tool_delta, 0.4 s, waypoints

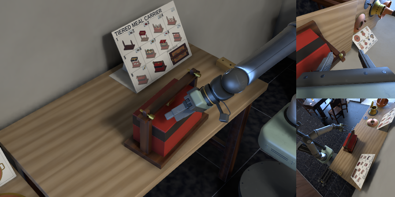R 94 802 800, -79 61 -8, -46 -67 -58, 70. Base. Camera 1849, 1 67 74, 100 -1 0

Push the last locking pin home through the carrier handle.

R515514476500499500500 B500501500
